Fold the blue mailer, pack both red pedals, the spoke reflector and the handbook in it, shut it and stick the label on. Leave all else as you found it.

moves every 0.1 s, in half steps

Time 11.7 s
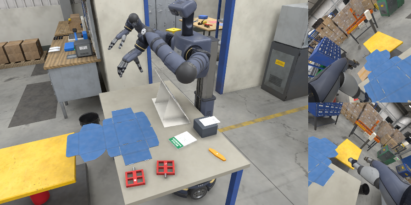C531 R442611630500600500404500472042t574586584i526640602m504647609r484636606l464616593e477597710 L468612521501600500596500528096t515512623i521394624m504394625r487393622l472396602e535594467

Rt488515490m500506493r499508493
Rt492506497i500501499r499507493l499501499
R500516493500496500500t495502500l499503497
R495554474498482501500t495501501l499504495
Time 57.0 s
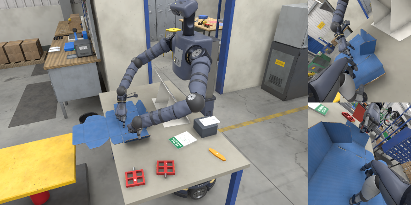C531 R442722557499600499499499400060t513496625i513596626m506545563r490543556l478542551e462648652 L469711506496600509533510406029t516483607i516422608m506457574r490459566l479461559e545633467

hold
hold
L498508482
L505514461504500499500t499500500e509496496
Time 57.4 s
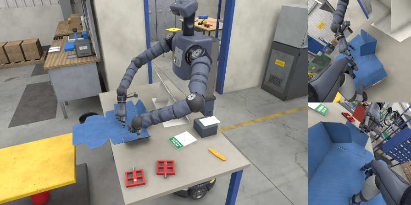C531 R442722557499600499499499400060t513496625i513596626m506545563r490543556l478542551e462648652 L469711505496599509533510406027t516482606i516422608m506457574r490459566l479461559e546633467

L508540447511500502500t499501500
L508566450519500507500t500502501
L504574469515500505500
L495560489
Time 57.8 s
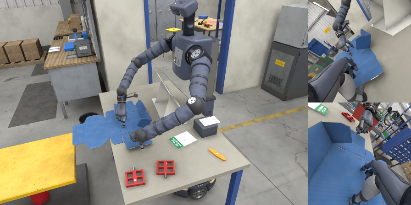C531 R442722557498600499499499400060t513496625i513596626m506545563r490543556l478542551e462648652 L472721496493598519533520408029t516483607i516422608m506457574r490459566l479461559e546640469

L488536508
L487514516
L486502519
L486500519
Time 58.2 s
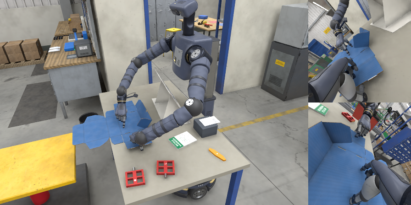C531 R441722557499600499499499400060t513496625i513596626m506545563r490543556l478542551e462648652 L471724500493598519533520408029t516484607i516422608m506457574r490459566l479461559e545642471

L486498519
L484492520499500498500
L485472517490500495500
L486450519483500492500e496450479
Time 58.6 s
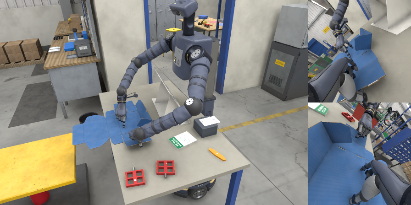C531 R441722557499600499499499400060t513496625i513596626m506545563r490543556l478542551e462648652 L470721504494599516533517407029t516484607i516422608m506457574r490459566l479461559e544640470

L483432528487500494500
L479422540495500496500
L473422554
L469428566t499500499
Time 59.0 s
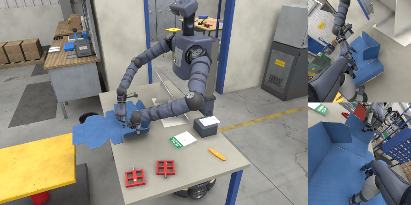C531 R441722557499600499499499400060t513496625i513596626m506545563r490543556l478542551e462648652 L467704513496600509533510406030t516484607i516422608m506457574r490459566l479461559e543630466

L465442578
L463456586e456482510
L462472592
L460486593
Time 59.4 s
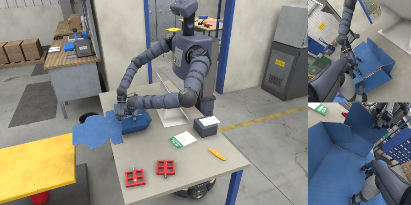C531 R442722557499600499499499400060t513496625i513596626m506545563r490543556l478542551e462648652 L462694528496600509533510406029t516484607i516422608m506457574r490459566l479461559e535627468

L462504592
L464514583
L475516550
L487510516t501500500
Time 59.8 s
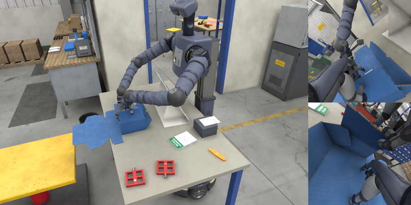C531 R441722557499600499499499400060t513496625i513596626m506545563r490543556l478542551e462648652 L456694548497600509533510406029t515484607i516422608m506457574r490459566l479461559e524630475

hold
hold
hold
L491506497502500499500
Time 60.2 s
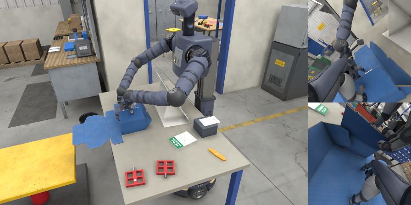C531 R442722557499600499499499400060t513496625i513596626m506545563r490543556l478542551e462648652 L456694548496600509533510406029t516484607i516422608m506457574r490459566l479461559e524630475

L494490487e505484492
L499460469
L492448451500498500500
L477466436499496503500
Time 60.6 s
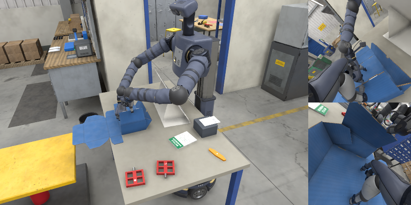C531 R441722557499600499499499400060t513496625i513596626m506545563r490543556l478542551e462648652 L457686543496599509534510406029t516484607i516422608m506457574r490459566l479461559e527625472

L460492424499494503500
L446510413498490504500
L438520409499490506500
L436522406499490506500
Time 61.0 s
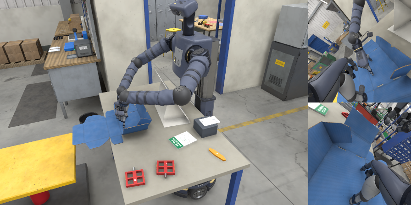C531 R442722557499600499499499400060t513496625i513596626m506545563r490543556l478542551e462648652 L448685526491599508539511409029t516484607i516422608m506457574r490459566l479461559e529626471

L439526411499490506500e488508508
L442530418497490507500
L450548435496490505500
L463572457
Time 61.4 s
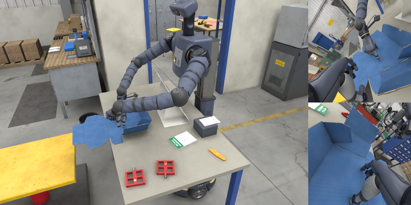C531 R442722557499600499499499400060t513496625i513596626m506545563r490543556l478542551e462648652 L437691509486599506545512411029t516484607i516422608m506457574r490459566l479461559e526629473

L475594480
L482606495500498500500
L486612500e479550538
L487612502e475550545
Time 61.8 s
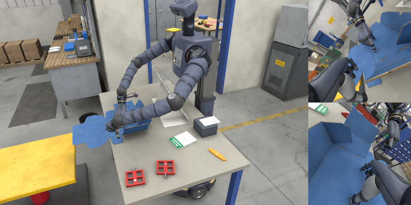C531 R442722557499600499499499400060t513496625i513596626m506545563r490543556l478542551e462648652 L434712507486599506546512412029t516484607i516422608m506457574r490459566l479461559e522640480

L487594502e477544546
L491564501e485530531
L493540500
L493530500
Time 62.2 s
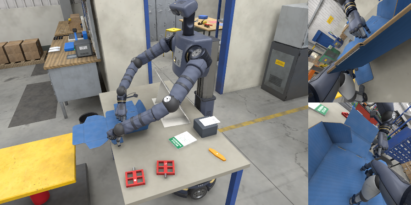C531 R441722557499600499499499400060t513496625i513596626m506545563r490543556l478542551e462648652 L434725508486599506546512412029t516484607i516422608m506457574r490459566l479461559e518647488

L491522501500500500500
L489512505
L488512508
L489512509
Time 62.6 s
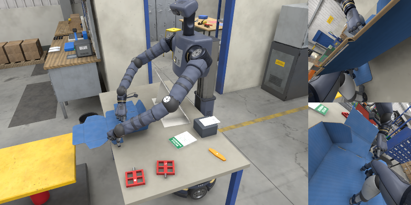C531 R442722557498600499499499400060t513496625i513596626m506545563r490543556l478542551e462648652 L433727509485599505546512412029t516484607i516422608m506457574r490459566l479461559e517648489

L491512508
L491512508
L492510505
L492504505
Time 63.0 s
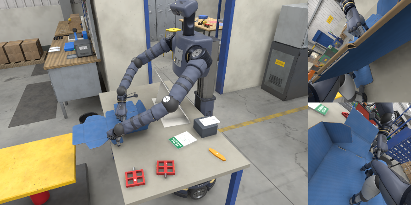C531 R442722557498600499499499400060t513496624i513596626m506545563r490543556l478542551e462648652 L433727510485599505546511412030t516485607i516422608m506457574r490459566l479461559e517648489

L493500504
L492494503
L491488504
L492484505
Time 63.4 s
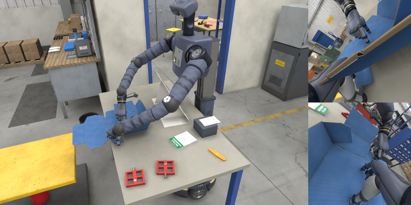C531 R441722557499600499499499400060t513496625i513596626m506545563r490543556l478542551e462648652 L433725511485599505546512412031t516485607i516422608m506457574r490459566l479461559e518647488

L491480508t501498499
L488474510
L487470516
L486470519
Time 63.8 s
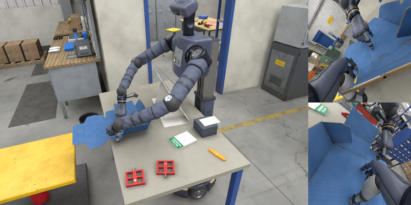C531 R441722557499600499499499400060t513496625i513596626m506545563r490543556l478542551e462648652 L432718512485599505546512412031t516485607i516422608m506457574r490459566l479461559e519644485

L487476520t501497499
L487482520e496482493
L488490518
Lt501498499
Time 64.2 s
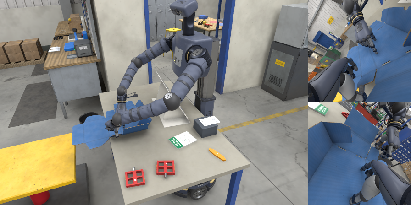C531 R442722557498600499499499400060t513496625i513596626m506545563r490543556l478542551e462647652 L431713515485599505546512412029t516484607i516422608m506457574r490459566l479461559e518640483

hold
hold
hold
L496510486t501500500
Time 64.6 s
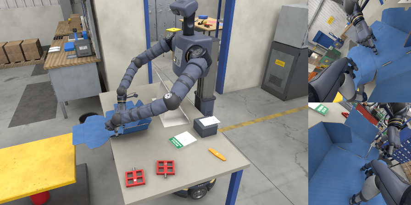C531 R442722557498600499499499400060t513496624i513596626m506545563r490543556l478542551e462647652 L431712515485599505546512412028t516483606i516422608m506457574r490459566l479461559e518640483

L502518470
L505542456507500503500t500501500
L506564458513500506500
L501566476
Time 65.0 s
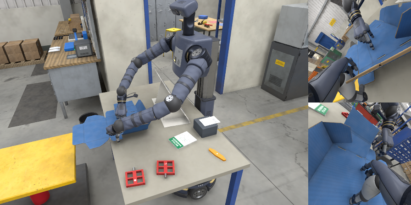C531 R441722557499600499499499400060t513496625i513596626m506545563r490543556l478542551e462647652 L433719509483598510545517413028t517483606i516422608m506457574r490459566l479461559e520645485

L494550494
L489528509500500500500t499501500
L487514516
L485504517
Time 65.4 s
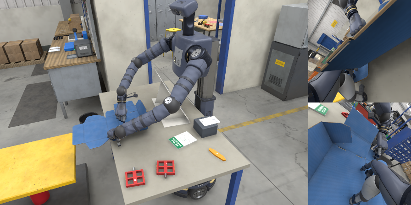C531 R441722557499600499499499400060t513496625i513596626m506545563r490543556l478542551e462647652 L433725510482598512545519413029t516483607i516422608m506457574r490459566l479461559e519649489

L484498520
L479478526e495482489
L473460532e492472484
L473456539495500496500
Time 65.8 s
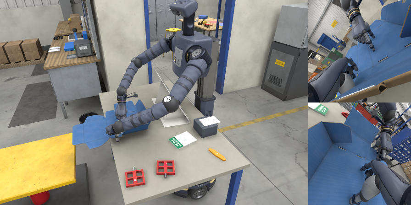C531 R441722557499600499499499400060t513496625i513596626m506545563r490543556l478542551e462648652 L430719516482598511545519413029t516484607i516422608m506457574r490459566l479461559e518646487

L476462544490500492500
L476472551491500494500
L474482555
L472496559
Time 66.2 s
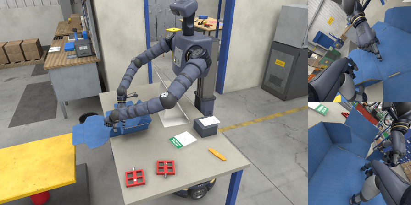C531 R441722557499600499499499400060t513496625i513596626m506545563r490543556l478542551e462648652 L427712527485599505546512412029t516484607i516422608m506457574r490459566l479461559e514640487

L472510559
L473526558e471506536
L475538552t501500500
L476548544
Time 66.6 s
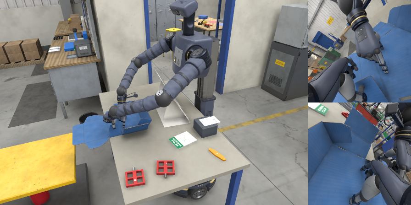C531 R441722557499600499499499400060t513496625i513596626m506545563r490543556l478542551e462647652 L423715540485599506546512412029t516484607i516422608m506457574r490459566l479461559e508642495

L481558534
L488550518
L492534503
L494520494
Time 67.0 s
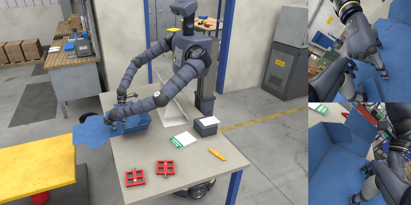C531 R441722557499600499499499400060t513496625i513596626m506545563r490543556l478542551e462647652 L421724545485599506546512412029t516484607i516422608m506457574r490459566l479461559e505647503

hold
Lt499501500
hold
R503558515t503525501i503479502 L494508494t499505504i499496504
R500538519t504541498i504462499m500499501r500500501l501499501 L496494483t498512513i499489515
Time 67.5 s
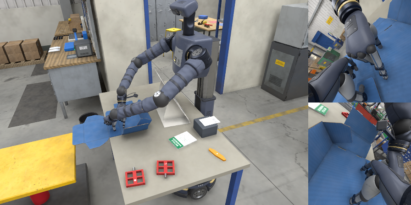C531 R442722557499600499499499400060t513496625i513596626m506545563r490543556l478542551e462647652 L421724545485599505546512412030t516484607i516421609m506457574r490459566l479461559e506647502

R497516521t505552494i505450495 L499478469t498520517i500486516
R496496519t505549493i505451494 L505468461t492519513
R494476523t503526490i505465488m500501499r500501499l500500499e489476524 L511462459t499511505i500494503
R497440535500494500500t502510493m500501499e484460541 L518446455502500499500t502503501i500497501e521462448
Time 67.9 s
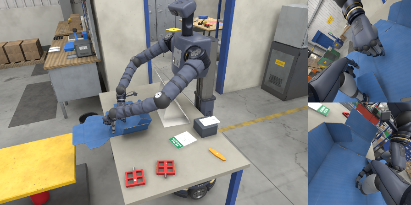C531 R441720561500600502499502400000t517543620i518553623m506545563r490543557l478541552e461645656 L422717538485599506546512412057t511504624i515406625m506457574r490459566l479461559e509643494

R502436544500492500500t502508494i502490493 L521448460t504499500
R504466528t498462503i496534499m500498512r500497510l501498509 L513472480499500498500t502499500
Rt498468497i497525486 L502496496499500498500
Rt498477487m500499509
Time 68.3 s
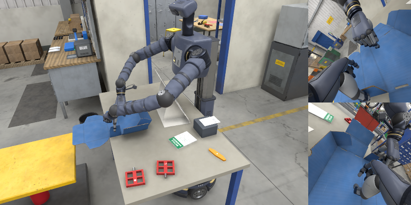C531 R441711567500600501503501400024t516520621i517574619m506543572r490540564l479539558e459640663 L425710533486599505546511412057t515503624i515404625m506457574r490459566l479461559e511638488

Rt500501488i499502494r500500502l500500502
R500500500t500515494i501489497m500500498r500500498l500500498
Rt500499498i500501500m500501500r501500500l500499500
R502496503t500495497i500504496m500500501r500500501l501500500 L504496499
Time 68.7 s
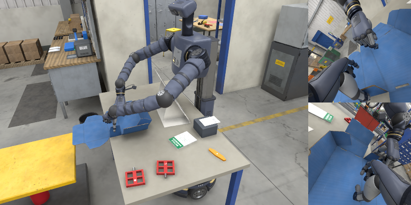C531 R441711567500600502503502400018t516524610i517570609m506543573r490540565l479539559e459640663 L425710532486599505546511412057t515502624i515404625m506457574r490459566l479461559e511638488

R501492509l500500501 L508490495
R500478519498496501500 L519476492499496498500
R501450542498492501500i500501500 L544450502496490491500
R504430562497488499500 L565430512494486483500
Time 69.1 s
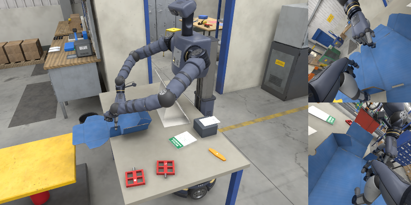C531 R441706571500600501506501400029t516516607i516578607m506543575r490540566l478539560e459637669 L429705531489599504550509414057t515502624i515404625m506457574r490459566l479461559e515633483

R509428573499486498500 L572430522494484480500
R516444576499488498500 L569452536495486482500e515436471
R528476580500490500500 L562490558498492489500
R540504584502490499500 L554522575
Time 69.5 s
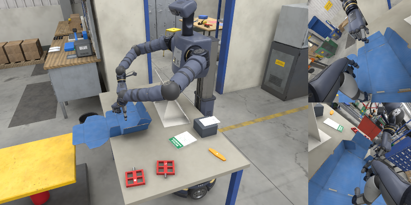C531 R444694587499600500514500401029t516516607i516578607m506543575r490540566l478539560e463631685 L444695539500600499558500419057t515502624i515404625m506457574r490459566l479461559e518620476

R549522585501492497500e539490575 L547540579501500497500
R554528587499492498500 L538548566
R555530588500492500500 L523560540
R557532587502492499500 L510570515
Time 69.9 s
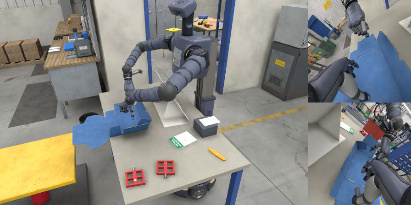C531 R456699606499600499520500402029t516516607i516578607m506543575r490540566l478539560e473629701 L452705552501600499558499419057t515502624i515404625m506457574r490459566l479461559e515624479

R556530585502492499500 L502572503
R554530587502494499500 L500570500e490530518
R554530587501494497500 L500560500e492526517
R548526576499494498500 L499548498
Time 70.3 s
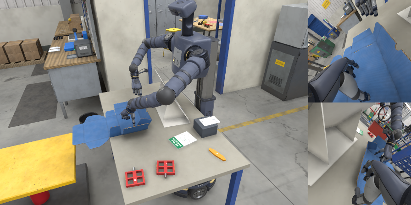C531 R467706625500600500525500403029t516516607i516578607m506543575r490540566l478539560e485626715 L453720553501600499558499419057t515502624i515404625m506457574r490459566l479461559e513632483

R528514544500496500500 L500538500
L499528498
L502524496
Li500498500
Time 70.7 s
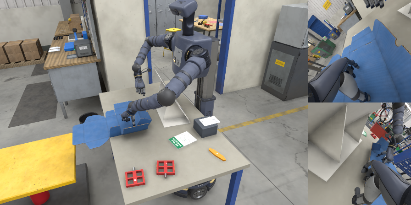C531 R472707630499600500527500404029t516516607i516578607m506543575r490540566l478539560e489624718 L452723553500600500558500419057t515504624i515406625m506457574r490459566l479461559e513634485

Lt500498500
Li499497500
R497502499
Lt500497501
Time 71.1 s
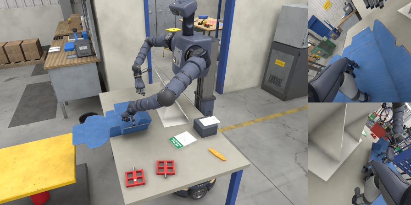C531 R472707630499600500527500404029t516516607i516578607m506543575r490540566l478539560e489624718 L452723553499600500558501419057t515504624i515406626m506457574r490459566l479461559e513634485

R494504499 Li499496499
hold
R494502499
Li499495499
Lt500497501
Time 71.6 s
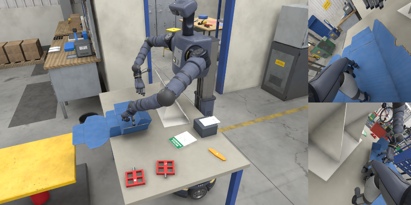C531 R471708630500600500527500404029t516516607i516578607m506543575r490540566l478539560e489624718 L452723553500600500558500419057t515503624i515405626m506457574r490459566l479461559e513634485

R494502499
R504518499 Lt500497500i500497499
R518540502 Lt500489501i501509501m500500499r500500499
R510552501 Lt500478501i501522502m500500497r500500497l501499498
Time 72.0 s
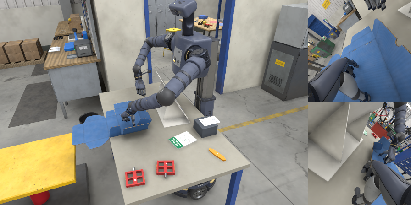C531 R473712631500600500527500404029t516516607i516578607m506543575r490540566l478539560e489626717 L452723553500600499558499419060t515504624i514402625m506457574r490459566l479461559e513634485

R487550494 Lt501468500i502533501
R469546489 Lt501474501i502526502m500500497r500500497l501500497
R461542487e475524473 Lt501484500i502515500m500500497r500500497l500500498
R455518486e476510478 Lt500497500i501502500m500500497l500500498
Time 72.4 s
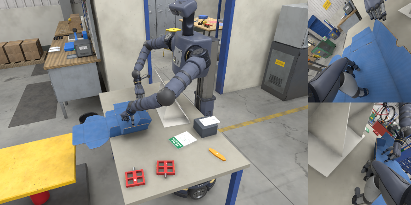C531 R469722629500600500527500404029t516516607i516578607m506543575r490540566l478539560e485631713 L452722553499600500558500419038t515490626i515417627m506457570r490460562l479461556e513634485

R447486482 Lt500502500i501498500m500500497r500500497l500500498
R445466478 Lt500504500i501495500m500500497l500499498
R449464473 Lt499506500i500493500m500500497r500499497l500499498
R455470465 Lt499507499i500491499m500499499r500499499
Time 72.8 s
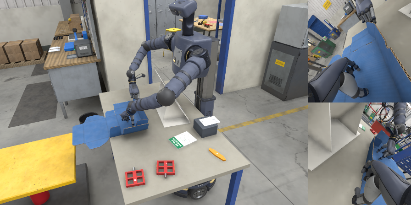C531 R459716625500600500527500404029t516516607i516578607m506543575r490540566l478539560e481631709 L452722553500600500559500419039t516490625i515417627m506457566r490459559l479460554e513634485

R462476453 Lt499508499m500499501l500500501
R473482444 Lt500509499i500490499m500500503r500500502
R486488438 Lm500500503r500500503l500500502
R500496438m500501500 L507526493499500498500t500508500i500496500m500501503l501501502
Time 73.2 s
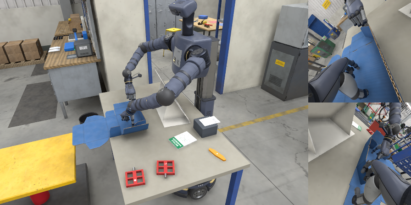C531 R453712614500600500527500404029t516516607i516577607m506543575r490540566l478539560e475633702 L451722554500600499558499419044t515492625i515410626m506456568r490459560l478460555e512634485

R512502437e473508463 L509526492t500508500m500500503r500500503l501501502
R526510440
R535518448i499505501 Lm500500502l500500502
R539522465i499503501 Lt501506500
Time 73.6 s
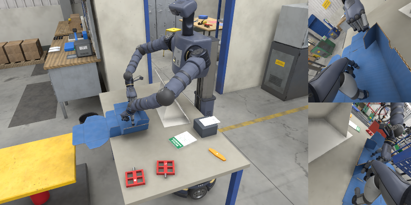C531 R457713604500600500527500404029t516516607i516577607m506544574r490540566l478539560e470636695 L451722554500600499559499419049t514495625i515407626m506456571r491459563l479461557e512634485

R541522478 Lr500501501
R538522489 Lm500500501
R532520494i500501500
R519516497
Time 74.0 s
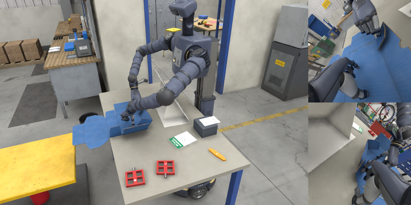C531 R466718600500600500527500404030t516516607i516578608m506544574r490540566l478539560e471638694 L451722554500600499558499419048t514495625i515407626m506457572r491460564l479461558e512634485

hold
Ri500501500
hold
R499500498
R491484504
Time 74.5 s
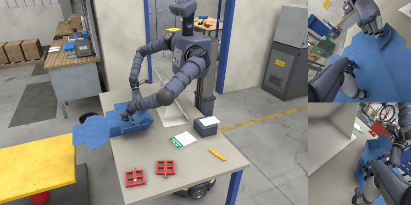C531 R467718600500600500527500404030t516516607i516579608m506544574r490540566l478539560e471639694 L451722554500600499558499419048t515495625i515407626m506457572r491460564l479461558e512634485

R480460510
R479436516i500499500
R488422522
R480436535499500498500
